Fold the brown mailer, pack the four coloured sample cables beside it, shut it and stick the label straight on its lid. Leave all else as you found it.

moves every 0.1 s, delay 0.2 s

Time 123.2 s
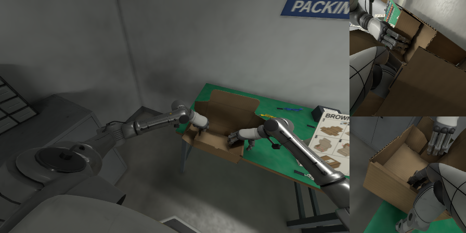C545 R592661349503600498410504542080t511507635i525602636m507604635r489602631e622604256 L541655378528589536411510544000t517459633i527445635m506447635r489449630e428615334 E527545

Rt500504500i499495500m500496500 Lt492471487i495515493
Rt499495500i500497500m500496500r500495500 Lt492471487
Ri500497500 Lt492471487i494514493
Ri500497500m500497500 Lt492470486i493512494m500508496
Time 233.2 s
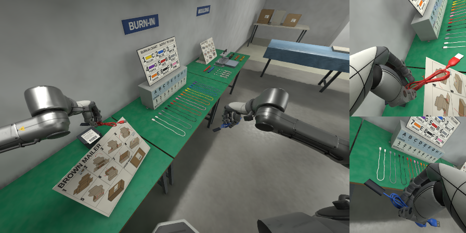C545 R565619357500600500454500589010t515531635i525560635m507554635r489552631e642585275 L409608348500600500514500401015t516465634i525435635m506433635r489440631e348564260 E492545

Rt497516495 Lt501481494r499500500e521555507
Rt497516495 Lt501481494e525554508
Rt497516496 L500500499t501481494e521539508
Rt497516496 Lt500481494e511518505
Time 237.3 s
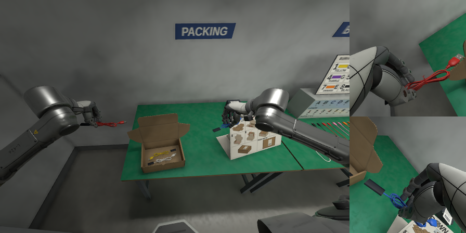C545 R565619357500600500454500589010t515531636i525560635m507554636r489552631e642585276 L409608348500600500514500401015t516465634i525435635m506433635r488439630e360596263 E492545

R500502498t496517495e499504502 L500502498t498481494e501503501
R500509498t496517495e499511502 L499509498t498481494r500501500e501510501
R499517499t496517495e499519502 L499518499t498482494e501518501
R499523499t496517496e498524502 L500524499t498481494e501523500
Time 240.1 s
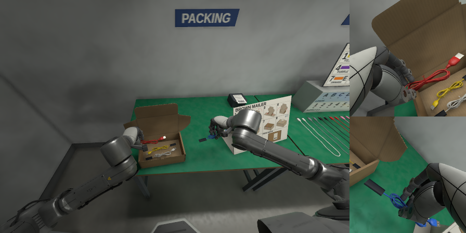C545 R550638352500600500464500593010t515531635i525560635m506554635r489553631e630607277 L457640343510597523515521403015t516465634i525435635m506433635r488439631e389630259 E492545

R498501498t496517496 L514537521503500498500t497481494
R499499499t496517496 L503537524t497481494
Rt496517495 L496539520501500499500t497481494
Rt496517495 L494541511t497481494e503504495
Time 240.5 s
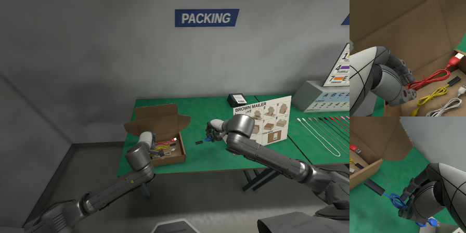C545 R547641351500600500466500594010t515531635i525560635m506554635r489553631e626611277 L470655350512595529515527405015t516465634i525435635m506433635r488439631e399636259 E492545

Rt496517495 L496538504t497481494e502504493
Rt496517495 L496527501t497481494
Rt496517495 L497516499t497481493
Rt496517495 Lt497481493
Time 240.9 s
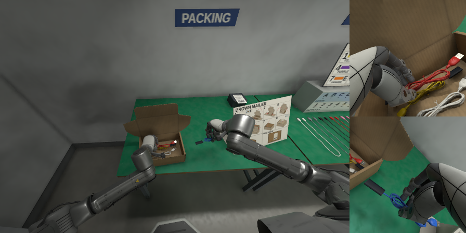C545 R547641351500600500466500594010t515531635i525560635m506554635r489553631e627611277 L469672356513595529515527405015t516465634i525435635m506433635r488439631e402638257 E492545

Rt496516495 Lt497482494
Rt496516495 Lt497482494
Rt496517496 Lt497482494
Rt496517496m500496498 Lt497482494
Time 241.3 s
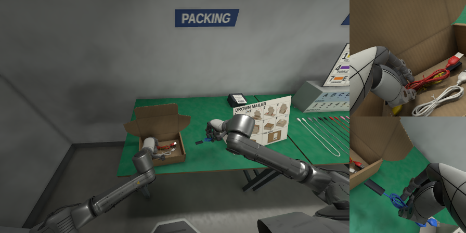C545 R547641351500600500466500594010t515531635i525560635m506554635r489553631e626611277 L469676356513595530515528405015t516465634i525435635m506433635r488439631e402638256 E492545

Rt496517496 Lt497486495i499510496m500506497
Rt496517495 Lt499495499i499504499m500502499
Rt496517495 L498500499t500501500i500499500m500499500r500499500
Rt496517495
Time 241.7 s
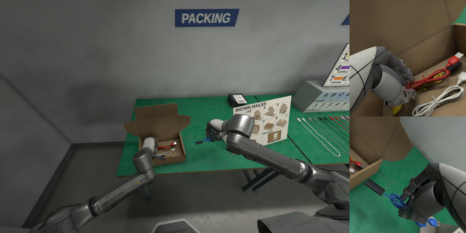C545 R547641351500600500466500594010t515531635i525560635m506554635r489553631e626611277 L469676356513595530515528405015t516465634i525435635m506433635r488439631e402638256 E492545

Rt496516495 L499499498i500499500m500499500r500499500
Rt496516495 L499498498t500501500r500498500
Rt496517496 L499497498t500502500i500498500m500498500r500496500
Rt496517496 L499489497t499506500i500493500m500494500r500492500
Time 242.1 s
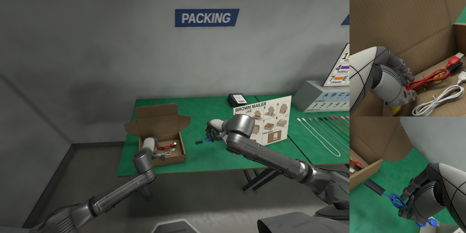C545 R547641351500600500466500594010t515531635i525560635m506554635r489553631e626611277 L469676356513595530515528405019t516467634i525432636m507431635r488439631e402638256 E492545

Rt496517496 L500479495t499509500i500490500m500491500r500490500
Rt496517495 L501468491r500489500e494495505
Rt496517495 L501461487r500491500e492494506
Rt496517495 L497458483499501499500
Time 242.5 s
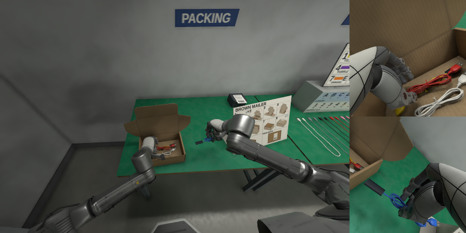C545 R547641351500600500466500594010t515531635i525560635m506554635r489553631e627611277 L469671355513595530515528405030t515472634i525426636m507425635r488431631e401638256 E492545

R497500498500501500500t496516495 L490459480497503498500
R479502497500503500500t496516495 L475469480494507495500
R457504496500506499500t496517495 L461480481491511492500e444470487
R444506496500507499500t496518495i499493498m500495498r500496498 L452488482490514489500e433457482
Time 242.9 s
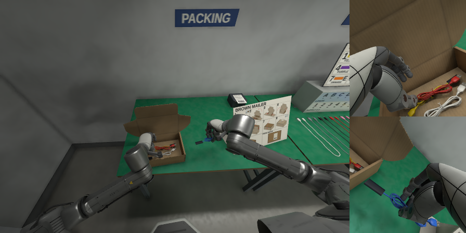C545 R547642351500600500466500594010t515531635i525560635m506554635r489553631e626611277 L468654348515595528514526404038t514476634i525422636m507422635r488422631e396636256 E492545

R441506495500507499500t496520494i499492497m500494497 L449490484489514488500
R443506494500507500500t496521494i498490497 L451492489489514486500
R445506494501506500500t496522494 L454493496490513484500
R446507495501505500500t496522494i498491497m499494497 L457495504492512482500
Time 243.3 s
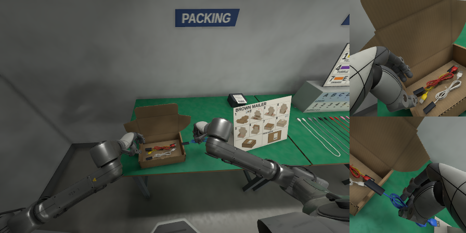C545 R527644350500600500475500597010t515531635i525560636m507554635r489553631e608623287 L451649341532594510498512401038t514476634i525422636m507422635r488422631e372619249 E492545

R446507496500503500500t496522493e448511517 L460498510493511480500e465429512
R453506497t496522493i499491496e457505515 L464499513494508482500e476434521
R462504498t496522493e465503510 L468498514495504486500e488456520
R467504497t496521493e469503507 L474498512496504488500e499487513
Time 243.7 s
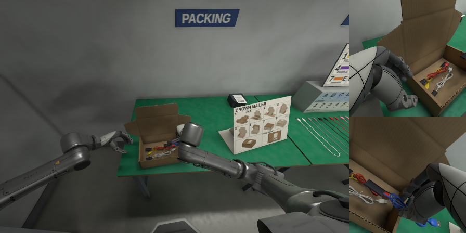C545 R503647348500600500483500598009t515531635i525559636m507554635r489553631e584631294 L435647340554583490480501402038t514476634i525422636m507422635r488422631e353592248 E492545

R465508496t496521494i498492497e468503506 L484497506498503491500e503503506
R460515496t496516496i498494498m499496498r500497498e466503504 L495496502500502495500
R469527497t496517496e477505497
R486538499t496519494i499492497m499495497e493506491
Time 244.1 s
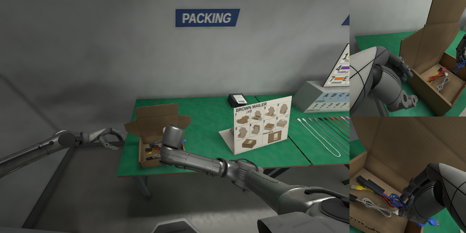C545 R487650347501600500483500598009t515531635i525559635m507554635r489553631e570633297 L424647344568571482474500403038t514476634i525422636m507422635r488422631e351583252 E492545

R498544499t496521494i499491497m500494497e504508487
R502544499t496522493i498490496e506507487
R503537499t496521493e505506489 L501499499
R503525499t496521493e503504493
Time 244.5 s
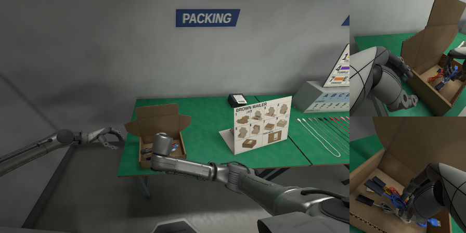C545 R478665347501600500483501598009t515531635i525560636m506554635r489553631e565635295 L424646345569570482474501404038t514476634i525422636m507422635r488422631e351583253 E492545

R502513499t496521494e502502496
Rt496518495i499493497m499495497r500498499e501500499
R502502499t496518495
Rt496520494i499492497
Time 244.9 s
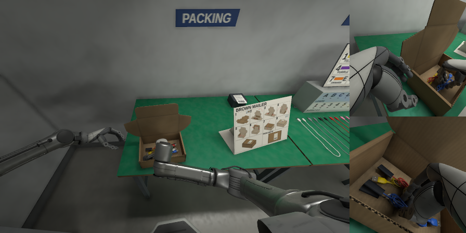C545 R478676347501600500482500598009t515531635i524559635m507554635r489553631e565637291 L424646345568571482474501404038t514476634i525422636m507422635r488422631e351583253 E492545

Rt496519495 L501499500
Rt498508498i500496499m500498499r500499500 L498497512t499504500i500496500m500496500r500496500
Rt500499500i499500500m501500500r500501500 L493494529t499505500i500495500m500495500r500495500
Ri500501500m500501500 L490492539
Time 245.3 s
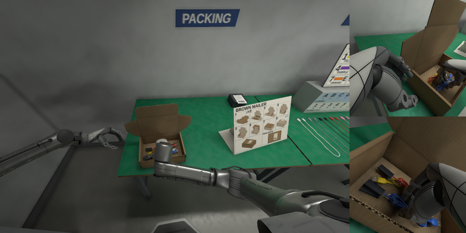C545 R478677347500600500482500598010t515531635i525559635m507554635r488553631e565637292 L424647346568571482474500404039t514476634i525422636m507422635r488421631e351583253 E492545

Rt500499500r500501500 L490491542
Ri500502500m500502501r500501500 L501493535
Rt500499500i500502500m500504501r500502500 L517496527
R506503499t500497499i500507500m500510501r500507500 L529499517e513503525
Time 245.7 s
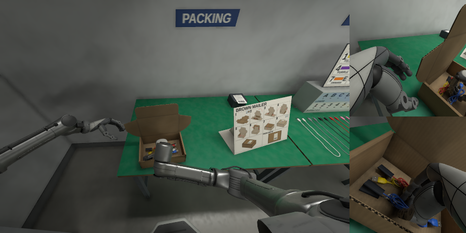C545 R478677347500600500482500598013t515528635i525560635m507554634r488554631e566637291 L420644362569570481474500404048t513481634i525417636m507417635r488417631e356587263 E492545

R510506499t499495499i500509500m500515501r500511500 L534500510e510500519
R512508500500501500500t499494499i500511500m500522502r500515500 L526500504
R511510500t500498500i500508500m499522503 L513500500
R508513500t500501500m499525504r500509501
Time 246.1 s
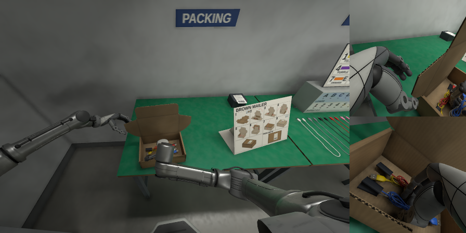C545 R480678347500600500482500598023t514524634i525569635m506559631r488562630e567637291 L431644369568570481473500404048t513481634i525417636m507417635r488417631e361588273 E492545

R504513500t500503500m500512503r500509501
R503512499t501505500m501501501r500505501 L499502490
L496508477500499501500
Rt501505500m501496500 L495511469500498501500
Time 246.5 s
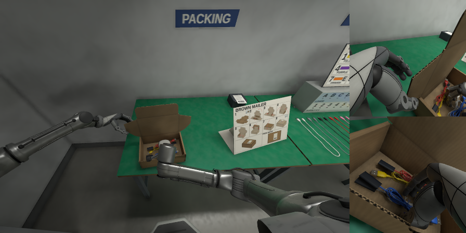C545 R481680348500600500483500599041t514522634i525574635m506583635r488575631e568638290 L432644369568571482474501404048t513481634i525417636m507417635r488417631e361589274 E492545

Rm500496500r500499500 L495511466
Rm500496500 L502508468500498501500
Rm500496500 L513505470500497502500
Rm500496500 L524503474500497502500i499503499
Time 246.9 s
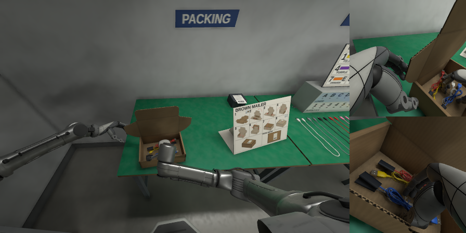C545 R481680348500600500483500599039t514522634i525574635m507580635r488576632e568638291 L430648356568572484476501403049t513481634i525415636m507417635r488417631e356588265 E492545

Rt500504499m500501500 L532503477500497501500i499504499
Rt501510499i500497500m500499500 L536501486500496501500i500505499
Rt501516497i500494499m500498500 L538499496500494502500
Rt502520496i499492498m500497499 L536496508500492502500i501503500
